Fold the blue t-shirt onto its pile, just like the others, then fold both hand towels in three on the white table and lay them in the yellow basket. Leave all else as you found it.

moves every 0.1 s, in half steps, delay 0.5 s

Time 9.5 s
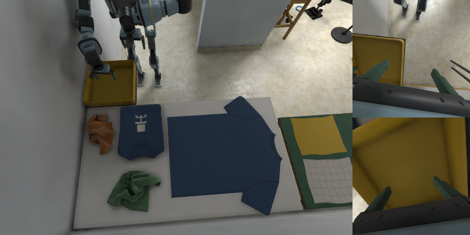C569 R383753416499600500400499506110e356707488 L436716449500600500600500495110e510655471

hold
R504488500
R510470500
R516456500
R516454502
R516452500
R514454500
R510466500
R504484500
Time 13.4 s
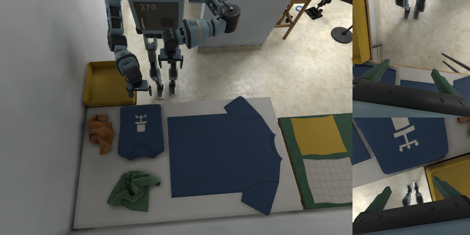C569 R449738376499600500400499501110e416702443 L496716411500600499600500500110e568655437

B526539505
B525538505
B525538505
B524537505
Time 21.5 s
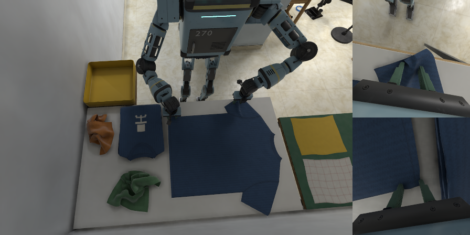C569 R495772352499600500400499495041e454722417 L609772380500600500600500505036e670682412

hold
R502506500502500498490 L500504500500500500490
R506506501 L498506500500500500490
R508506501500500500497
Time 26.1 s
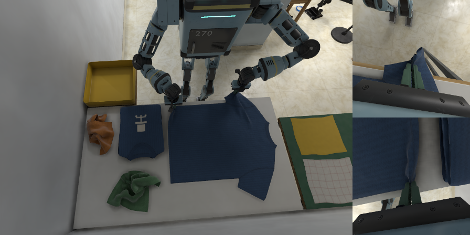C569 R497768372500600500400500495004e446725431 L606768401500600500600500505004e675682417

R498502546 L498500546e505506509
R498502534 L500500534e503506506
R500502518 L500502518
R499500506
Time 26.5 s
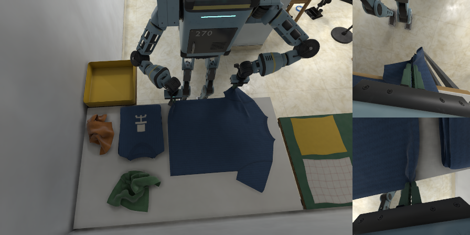C569 R496768383500600500400500495004e442725438 L606768411500600500600500505004e677685421

hold
hold
hold
hold
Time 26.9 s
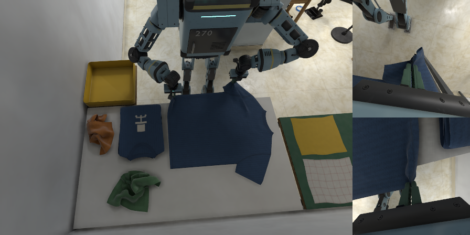C569 R496768391500600500400500495004e439725443 L605768420500600500600500505004e677686422

R500494498502498500500 L501486496502500500500
R499486496504498501500 L501468492504500501500
R499478492506500501500e493486473 L500452484504500501500
R498474488508500501500e489476462 L501442478506500501500
R496472485508500501500e487472458 L502440472508500501500
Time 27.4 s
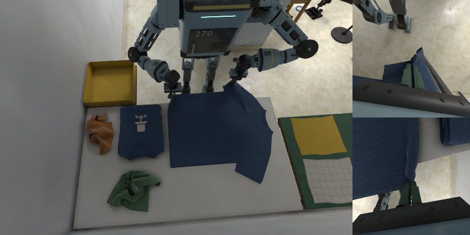C569 R496768392500600500400500495004e439725443 L605768420500600501600500505004e677686422

R498472486508500499500e489472458 L500442468508500501500
R500474484510500499500e493474457 L500446466510500499500
R501474480510500501500e498474455 L503446464510500499500
R501476478514500502500e502472454 L501448458512500502500
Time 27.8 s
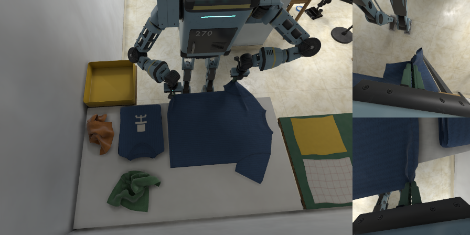C569 R496764391500600503400500494004e438722438 L605760418500600503600500505004e679680421

R501476478516500500500e504472454 L504452454514500502500
R501476476516500500500e506472454 L502454450516500500500
R501480476516500500500e508472455 L503460448516500500500
R502482472514500500500e510472457 L501466446516500500500
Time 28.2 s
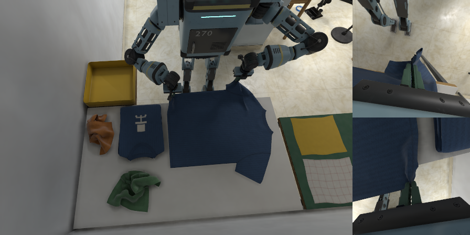C569 R495758387500600510400500494004e437716429 L606748411499600510600500505004e679672419

R502488472514500502500e513472459 L503476444516500500500
R502492472516500502500e515472460 L503482442514500500500
R502492470516500500500e517472460 L504482440514500500500
R502494470516500500500e517474460 L504486440514500500500
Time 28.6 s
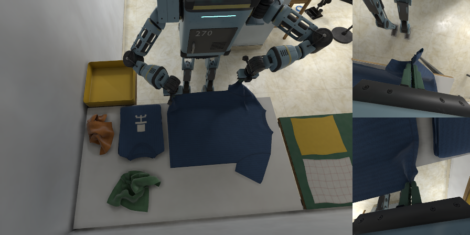C569 R496754383499598520400500494004e437712421 L606738403499598519600500505004e678667417

R502494468514500500500e519472460 L502488438514500500500
R502494468514500502500e523472463 L502490436516500500500
R502494468514500502500e525472465 L502492434514500502500
R501498474512498502500e524478471 L503496446510500501500
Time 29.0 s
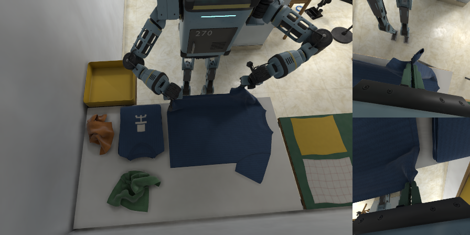C569 R496751376498595532400500495004e441704410 L607732389498595531600500505004e671664410

R501500480508500501500e517486480 L503500462508500499500
R501498490 L503498480
L501500494
hold
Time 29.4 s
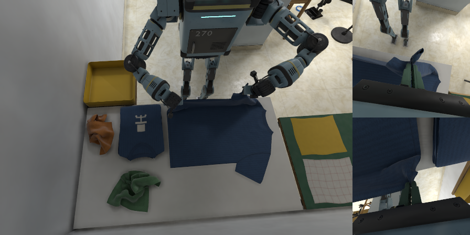C569 R496749370498591542400500495004e444700404 L607729377498591541600500505004e665664404

hold
hold
hold
R498500500
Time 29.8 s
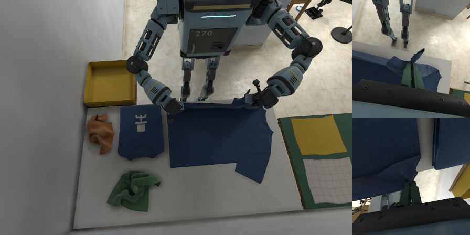C569 R497749366498588547400500495004e448696399 L608729368498588547600500505004e658665400

R498500498
hold
hold
hold
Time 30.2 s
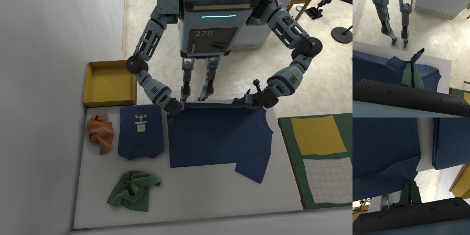C569 R497749366498588547400500495004e448696399 L608729368498588547600500505004e658665400

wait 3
R500500502 L500500502
R499500504 L499500504 B502500500
R499500508 L499500506 B503500500
R499502508 L501500508 B505499500
R500502512 L500500512 B506499499
R500500514 L500500514 B507500499
